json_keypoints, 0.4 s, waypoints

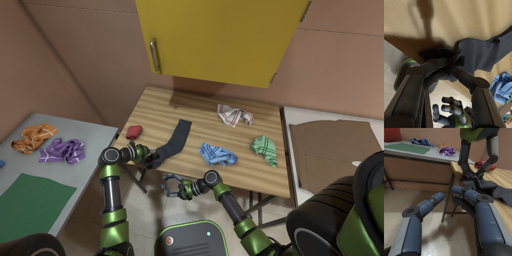R 367 80 800, 48 85 -21, 87 -42 26, 14, tips 0 -16 145, 12 15 147, -12 15 147. L 492 137 812, 15 -32 -94, 41 -84 35, 0, tips 0 7 143, 12 -8 146, -12 -8 145. Base. Head -9 54. Camera 104 -11 1595, 57 -9 -81, -15 -99 0
{"right": {"points": [309.5, -22.6, 825.3, 352.0, 87.0, 795.8, 381.4, 72.8, 804.5], "thumb": [0.0, -15.8, 145.4], "index": [11.5, 15.1, 146.7], "middle": [-11.5, 15.1, 146.8]}, "left": {"points": [473.4, 175.3, 924.6, 495.7, 128.8, 815.8, 487.5, 145.6, 808.8], "thumb": [0.0, 6.7, 143.2], "index": [11.5, -8.3, 145.5], "middle": [-11.5, -8.0, 144.6]}, "base": [0.0, 0.0, 0.000], "head": [-0.152, 0.951]}

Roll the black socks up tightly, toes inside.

{"right": {"points": [309.6, -22.7, 825.2, 352.1, 86.9, 795.8, 381.5, 72.6, 804.4], "thumb": [0.0, -16.6, 146.0], "index": [11.5, 15.2, 146.8], "middle": [-11.5, 15.5, 146.3]}, "left": {"points": [470.3, 171.1, 925.0, 493.0, 124.9, 816.2, 484.5, 141.6, 809.1], "thumb": [0.0, 5.5, 143.7], "index": [11.5, -6.5, 145.7], "middle": [-11.5, -6.7, 145.4]}, "base": [0.2, 0.0, 0.000], "head": [-0.152, 0.949]}
